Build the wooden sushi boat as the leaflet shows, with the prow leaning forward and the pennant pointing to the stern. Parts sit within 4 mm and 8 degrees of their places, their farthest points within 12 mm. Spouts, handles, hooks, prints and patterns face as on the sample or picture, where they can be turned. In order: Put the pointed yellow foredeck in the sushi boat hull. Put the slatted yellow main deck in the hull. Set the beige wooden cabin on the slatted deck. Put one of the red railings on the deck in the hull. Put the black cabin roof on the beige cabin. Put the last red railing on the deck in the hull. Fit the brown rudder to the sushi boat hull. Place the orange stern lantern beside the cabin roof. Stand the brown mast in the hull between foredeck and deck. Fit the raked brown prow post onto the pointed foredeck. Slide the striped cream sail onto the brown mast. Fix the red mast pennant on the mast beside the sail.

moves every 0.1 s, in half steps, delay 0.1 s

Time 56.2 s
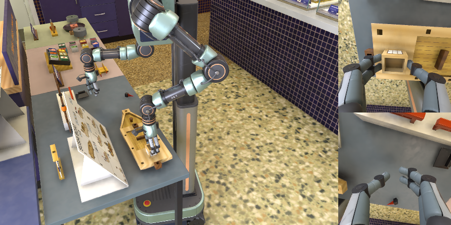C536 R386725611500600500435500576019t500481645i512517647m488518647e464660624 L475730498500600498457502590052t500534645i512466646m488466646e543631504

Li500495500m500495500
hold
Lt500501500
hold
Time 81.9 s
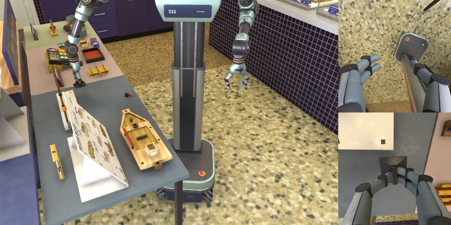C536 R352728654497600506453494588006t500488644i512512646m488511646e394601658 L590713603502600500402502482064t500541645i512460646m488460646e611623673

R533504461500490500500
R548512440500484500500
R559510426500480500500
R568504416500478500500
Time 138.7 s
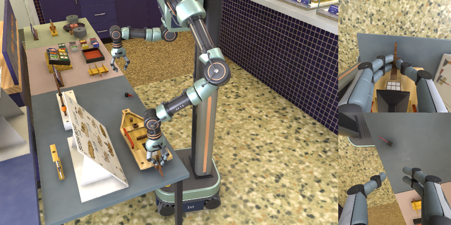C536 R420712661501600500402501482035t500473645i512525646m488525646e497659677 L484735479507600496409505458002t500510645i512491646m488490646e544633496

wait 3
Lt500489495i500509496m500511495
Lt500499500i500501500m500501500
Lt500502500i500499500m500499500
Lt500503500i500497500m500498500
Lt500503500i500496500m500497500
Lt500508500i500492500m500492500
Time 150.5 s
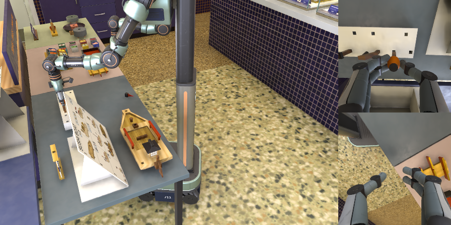C536 R410712707501600499400501508035t500473645i512525646m488525646e489659702 L352716579499600501533501406018t500518645i512482646m488483646e433651572

L584452494500530500500
L598456492502532498500
L600460481502534498500
L596462470500536498500
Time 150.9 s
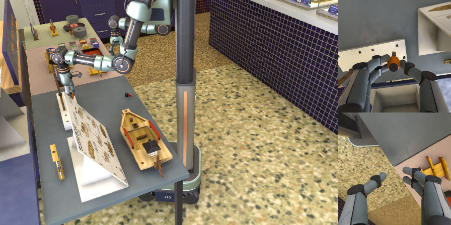C536 R410712707501600499400501508035t500473645i512525646m488525646e489659702 L369706578500600502512502401018t500518645i512482646m488483646e450658568

L589462453500536500500
L580462440500536500500
L568464430500532498500
L562470427500528498500
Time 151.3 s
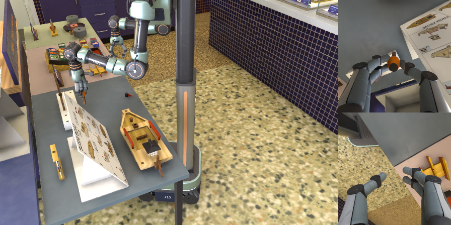C536 R410712707501600499400501508035t500473645i512525646m488525646e489659702 L386698567500600501486501401018t500518645i512482646m488483646e464657550

L551480436500524498500
L541490450500524500500
L525500471502520500500
L514506485502516498500
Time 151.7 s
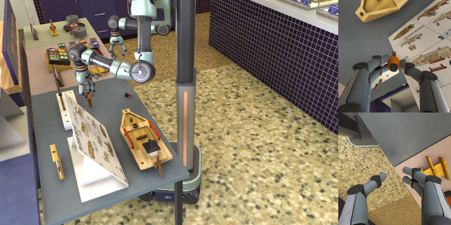C536 R410712707501600500400501508035t500473645i512525646m488525646e489659702 L396695555500600501468501405018t500518645i512482646m488483646e471648530

L505506495500510498500
hold
L502498502
hold
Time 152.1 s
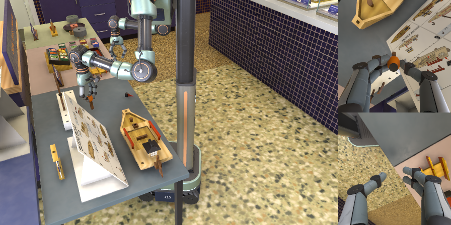C536 R410712707501600500400501508035t500473645i512525646m488525646e489659702 L397696554501600501463501407018t500518645i512482646m488483646e471648530

hold
B501499506
B504497516
B507495529
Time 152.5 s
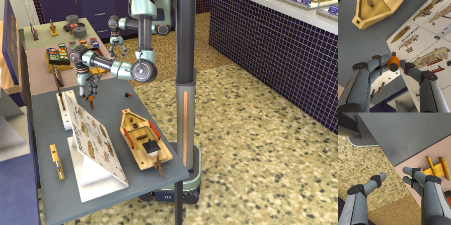C536 R409712706501600500400501507035t500473645i512525646m488525646e487659702 L398696553501600501464501407018t500518645i512482646m488483646e473648530

B510493540
B512492550
B514491560
B516490567
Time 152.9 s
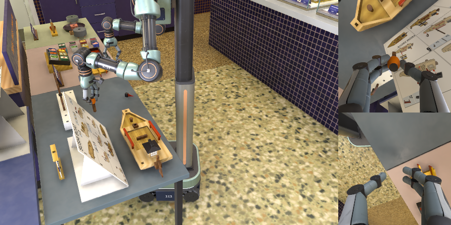C536 R396712698501600500400501495035t500473645i512525646m488525646e473659704 L403696545501600501475501403018t500518645i512482646m488483646e482648532

B518488574
B519487579
B519488581
B519488582
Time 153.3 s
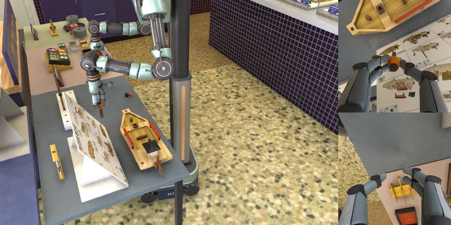C536 R377712681501600500404501473035t500473645i512525646m488525646e450659703 L417696533501600501497501400018t500518645i512482646m488483646e497648537

B519488581
B518488577
B518489573
B516489567
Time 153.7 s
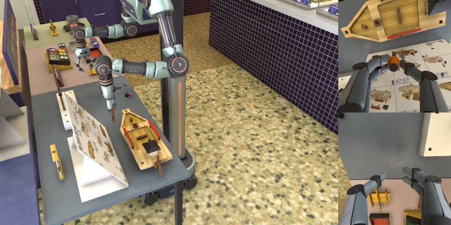C536 R361712658501600500412501452035t500473645i512525646m488525646e427659697 L434696523500600502520501402018t500518645i512482646m488483646e511648545

B514491558
B511492550
B509494540
B506495528
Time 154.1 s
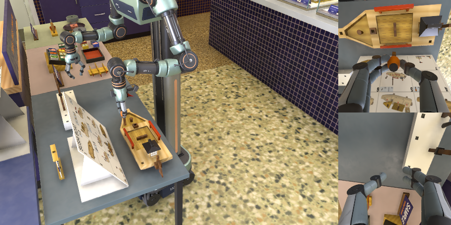C536 R353712641501600500421501438035t500473645i512525646m488525646e413659690 L446696519500600502536501407018t500518645i512482646m488483646e519648553

B504497515
hold
hold
hold
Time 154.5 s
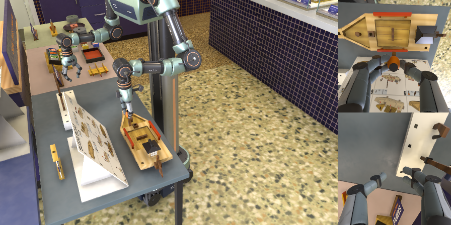C536 R351712636501600500424501435035t500473645i512525646m488525646e411659688 L450696518500600502539501408018t500518645i512482646m488483646e520648554

hold
hold
Lt500478490i500519492m500519492
hold
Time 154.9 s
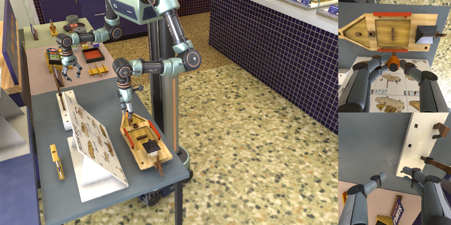C536 R351712636501600500424501435035t500473645i512525646m488525646e411659688 L450696518500600502539501408018t500518645i512482646m488483646e519648554

hold
L503502495
L508506486
L515514473500498500500
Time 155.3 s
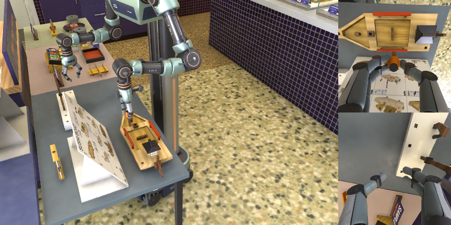C536 R351712636501600500424501435035t500473645i512525646m488525646e411659688 L450696517500600502539501408018t500518645i512482646m488483646e520647553

L521522459
L528530442498496500500
L532536431498496500500
L536542422
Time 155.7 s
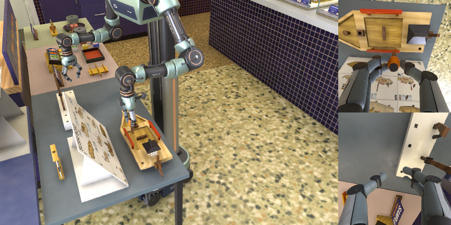C536 R351712636501600500424501435035t500473645i512525646m488525646e411659688 L455703506500600501541501409018t500518645i512482646m488483646e522643547

L536542422498498500500
L535542424498496500500
L533544429
L528542442498496498500
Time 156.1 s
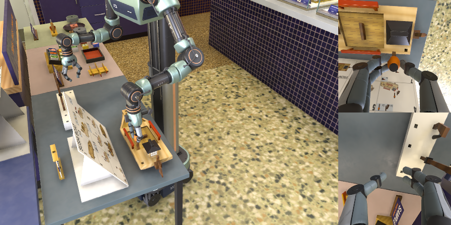C536 R351712636501600500424501435035t500473645i512525646m488525646e411659688 L462712489500600501543501410018t500518645i512482646m488483646e520641542

L520536456
L512526475498498500500
L506518489498498500500
hold
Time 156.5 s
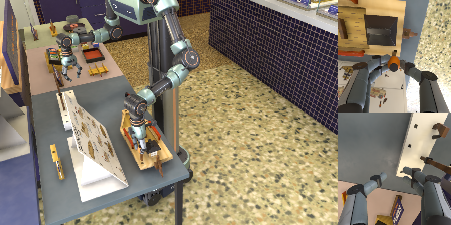C536 R351712636501600500424501435035t500473645i512525646m488525646e411659688 L465719483500600501545500411018t500518645i512482646m488483646e516642541

hold
hold
L502498502
hold
L502502502498498500500
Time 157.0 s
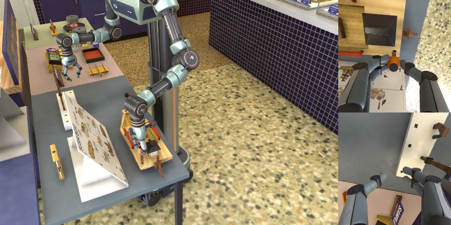C536 R351712636501600500424501435035t500473645i512525646m488525646e411659688 L465719482501600500545500411018t500518645i512482646m488483646e516642541

L500506502498496498500
L500508502
L500508500500496500500
L500508500500498500500
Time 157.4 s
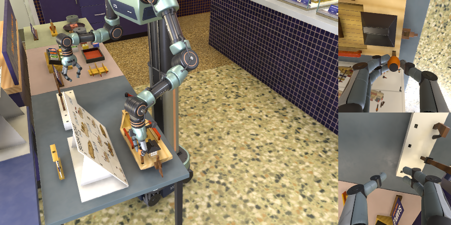C536 R351712636501600500424501435035t500473645i512525646m488525646e411659688 L465721482501600499547499412018t500518645i512482646m488483646e515643541

L500508502
L500508502
L500510502
L500512502
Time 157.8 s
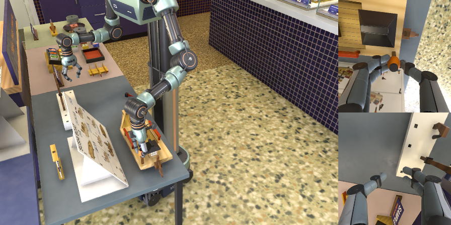C536 R351712636501600500424501435035t500473645i512525646m488525646e411659688 L465723482501600499547499412018t500518645i512483646m488483646e513644542

L502514502
L502516502
L502518502
L502512502i500517494
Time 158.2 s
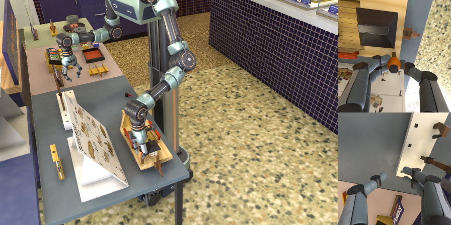C536 R351712636501600500424501435035t500473645i512525646m488525646e410660688 L465725482501600500547499412016t500517645i512484645m488485645e512645542

L503508504
L500504502t500486494m500512495
L500504502t500489496i500511496m500510497
Lt500491497i500509497m500509497
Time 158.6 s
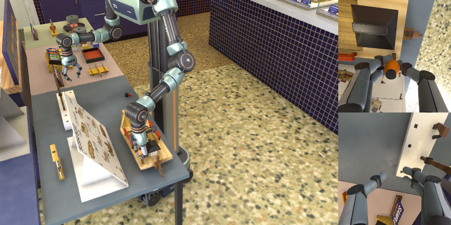C536 R351712636501600500424501435035t500473645i512525646m488525646e411659688 L465727482501600500547499412004t500511642i512488644m488490643e511645543

L502502500t500492497i500508498m500507498
Lt500493497i500506498m500505498
Lt500495498i500505499m500503499
Lt500497499i500504499m500502500
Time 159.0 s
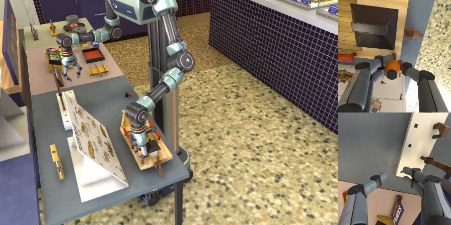C536 R351712636501600500424501435035t500473645i512525646m488525646e411659688 L465727482501600500547499412005t500512643i512488645m488491644e511645543

Lt500499500i500502500m500501500
Lt500501500i500500499m500499500
Lt500502500i500498500m500498500
Lt500503500i500497500m500497500
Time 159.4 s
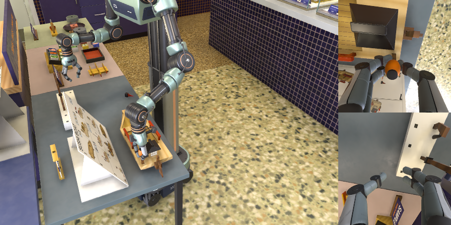C536 R351712636501600500424501435035t500473645i512525646m488525646e411659688 L465728482501600500547499412008t500513644i512486645m488490644e511645543

Lt500504500i500496500m500496500
Lt500513501i500487501m500485502
Lt500513501m500485502
Lt500511501i500490501m500487502
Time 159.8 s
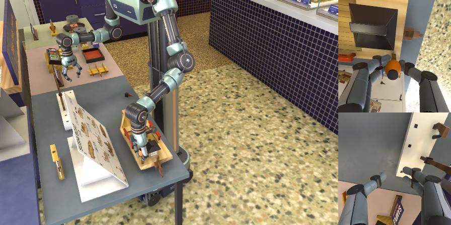C536 R351712636501600500424501435035t500473645i512525646m488525646e411659688 L465728482501600499547499412024t500521644i512479646m488482645e511645543

hold
hold
Lm500498500
Lt500501500i500499500
hold
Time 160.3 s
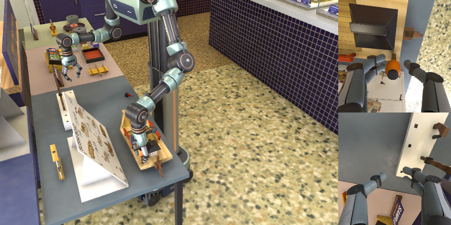C536 R351712636501600500424501435035t500473645i512525646m488525646e411659688 L465728482501600499547499412041t500529645i512472647m488472646e511645543

hold
L500490502
L501482504500500502500
L503476504
L503472506501500504500
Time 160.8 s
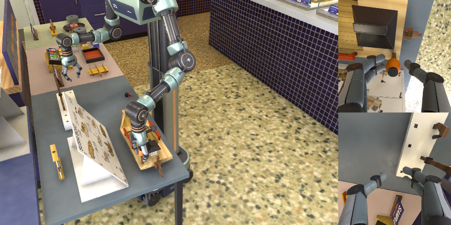C536 R351712636501600500424501435035t500473645i512525646m488525646e411659688 L465725482501600500547499412041t500530645i512472647m488471646e513644542

L503474506
L503480504500500502500
L501488504500500502500
hold
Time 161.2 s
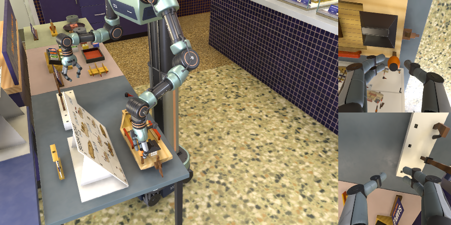C536 R351712636501600500424501435035t500473645i512525646m488525646e411659688 L466721483499600500547500412041t500530645i512472647m488471646e516642541

L500496502
Lt500497500i500504500m500504500
Lt500489500i500512500m500511500
Lm500511500
Lt500489500i500511500m500511500
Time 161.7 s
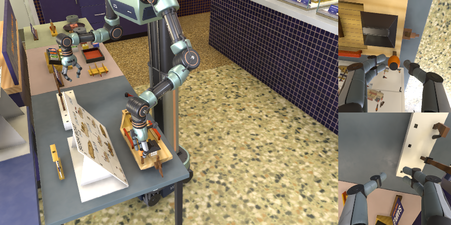C536 R351712636501600500424501435035t500473645i512525646m488525646e411659688 L466721483498600500547501412030t500524645i512477647m488477646e517642541

Lt500495499i500504499m500504499
Lt500488495i500510496m500509496
Lt500480490i500516493m500515493
Lt500479490i500516493m500516494
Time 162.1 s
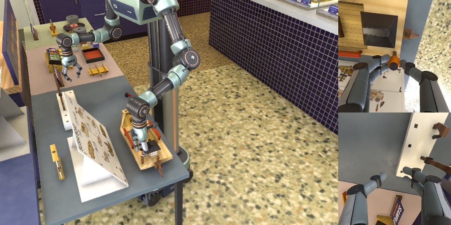C536 R351712636501600500424501435035t500473645i512525646m488525646e411659688 L466721483499600500547501412018t500518644i512483646m488483645e517642541

Lt500478490i500518493m500517494
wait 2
L500496500500496500500
L500496500502486500500
L500498500502484500500
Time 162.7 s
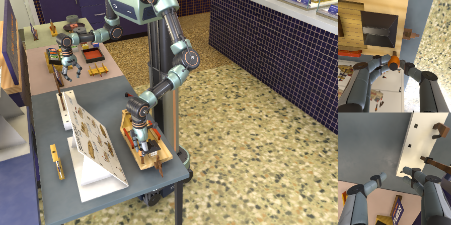C536 R351712636501600500424501435035t500473645i512525646m488525646e411659688 L466721482498600501551501414017t500517644i512484646m488483646e516642541

L500502500500488500500
L500506502500494500500
L500510502
L502512502
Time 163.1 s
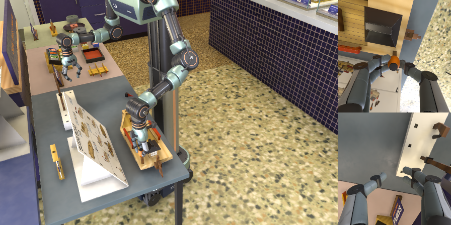C536 R351712636501600500424501435035t500473645i512525646m488525646e411659688 L465722482498600501556502417017t500517644i512484646m488483646e515643541

L502514502
L502518502
L502520502
L502496502
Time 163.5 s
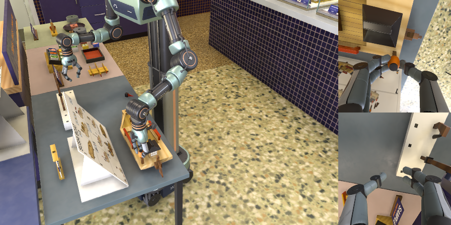C536 R351712636501600500424501435035t500473645i512525646m488525646e410659688 L465723482498600501556502417017t500517644i512484646m488483646e514643541

hold
hold
hold
L501496504
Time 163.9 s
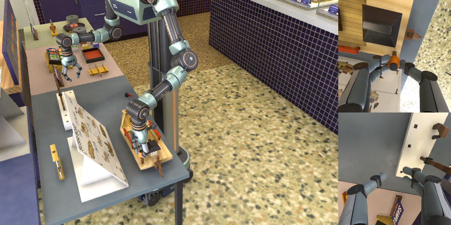C536 R351712636501600500424501435035t500473645i512525646m488525646e411660688 L465723482498600501556502417017t500517644i512484646m488483646e515643541

hold
L501498504
hold
L501502504
L503506504
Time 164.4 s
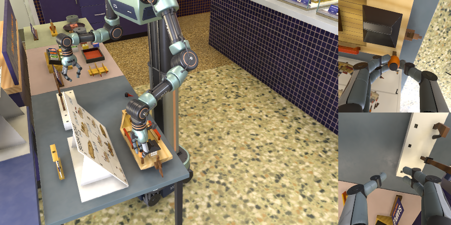C536 R351712636501600500424501435035t500473645i512525646m488525646e411659688 L465723482498600501556502417017t500517644i512484646m488483646e515643541

L503510504
L503514504
L503518504
L503520504
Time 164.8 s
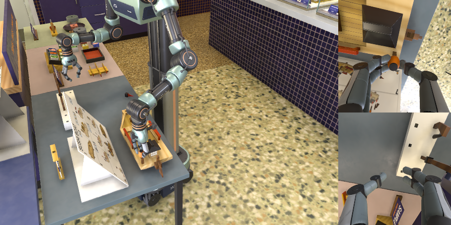C536 R351712637501600500424501435035t500473645i512525646m488525646e410659688 L465724482498600501555501417017t500517644i512483646m488483646e514643541

L503522504
L505520505
L505518505
L505518505
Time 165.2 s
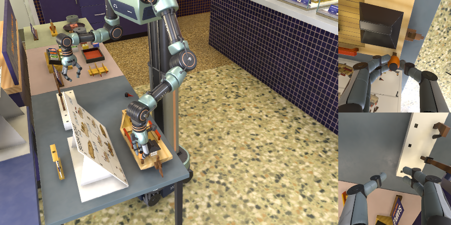C536 R351712636501600500424501435035t500473645i512525646m488525646e410659688 L465725482498600501555501417017t500517644i512484646m488483646e513644542

hold
hold
hold
L503508504
L502500502t500484493i500513495m500513495
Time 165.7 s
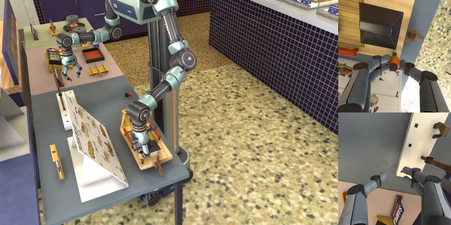C536 R351712637501600500424500435035t500473645i512525646m488525646e411659688 L466725483498600500556501417017t500517644i512484646m488483646e513644542

L500498500t500494498i500505499m500505499
Lt500501500i500499500m500499500
Lt500502500i500498500m500498500
Lt500503500i500497500m500497500
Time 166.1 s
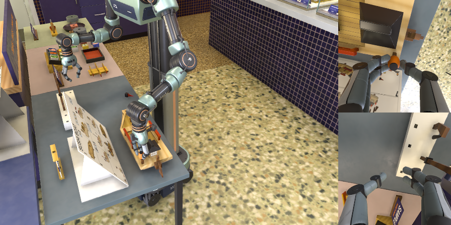C536 R351712636501600500424501435035t500473645i512525646m488525646e411660688 L465725482498600501556502417021t500520645i512482646m488481646e513644542

Lt500504500i500496500m500496500
Lt500510500i500490500m500490500
Lm500492500
Lt500506500
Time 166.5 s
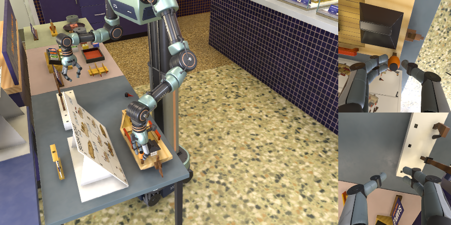C536 R351712636501600500424501435035t500473645i512525646m488525646e411659688 L465725482499600501556502417036t500528645i512474646m488474646e513644542

Lt500502501
hold
hold
R496498501495502497500 L500490502
R488496500488504492500 L500482502
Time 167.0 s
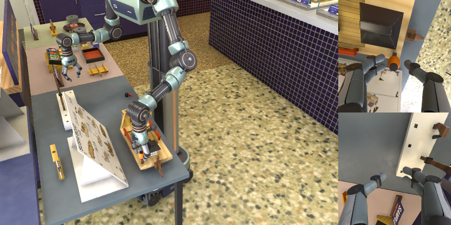C536 R351712636501600500424501435035t500473645i512525646m488525646e410659689 L465725482499600501556502417041t500530646i512471646m488472646e514644542

R473490499481506485500 L500466502
R463486499472508479500 L501454504
R453482497462512472500 L501448504
R446480496455514468500 L501446504
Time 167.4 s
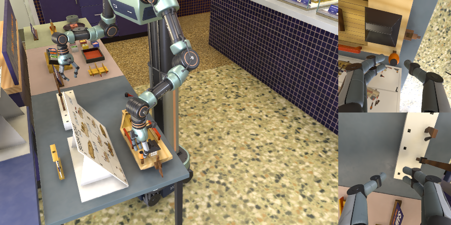C536 R346710635512598484421500439035t500473645i512525646m488525646e395655700 L466718482499600501556502417041t500530646i512471646m488472646e518641540

R446480494451516464500 L500446502
R448484495445516466500 L500448502
R455488496443518468500 L502460502
R461492497444518470500 L502472502
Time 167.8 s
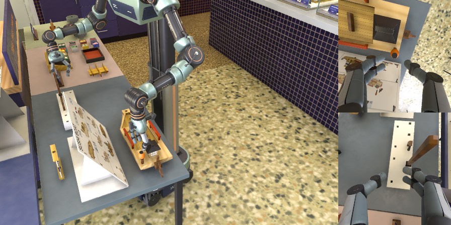C536 R335707633531581450414500448035t500473645i512525646m488525646e381647707 L465708482499600501556501417041t500530646i512471646m488472646e523636537

R469496498442518470500 L502484502
R477500498440518473500
R484504499445516478500
R492506499454514482500
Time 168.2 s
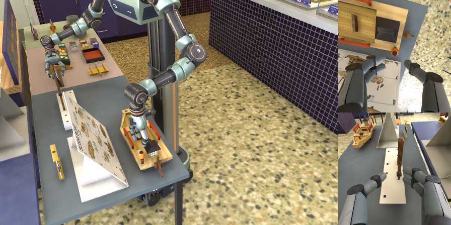C536 R329706632536546419408500460035t500473645i512525646m488525646e376646702 L465705483499600501556502417041t500530646i512471646m488472646e523634536

R496508501463510487500
R500506502470508489500
R502504502478506492500
hold
